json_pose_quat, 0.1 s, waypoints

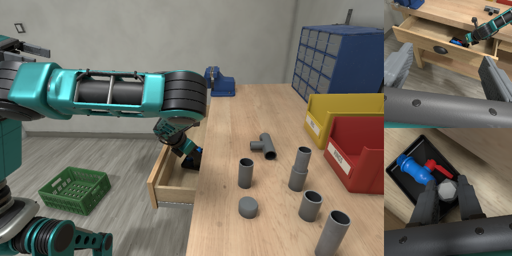R 366 -499 57, 40 -40 -82, -71 -71 0, 29. L 335 -10 452, 31 -88 -37, -95 -28 -12, 94. Camera -265 -601 536, 86 15 -48, 14 -99 -6
{"right": {"position": [0.366, -0.499, 0.057], "rotation": [0.115, 0.881, -0.365, 0.277], "gripper": 0.029}, "left": {"position": [0.335, -0.010, 0.452], "rotation": [0.295, 0.644, -0.521, 0.477], "gripper": 0.094}}

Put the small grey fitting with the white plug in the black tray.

{"right": {"rotation": [0.115, 0.881, -0.367, 0.277], "gripper": 0.042}}
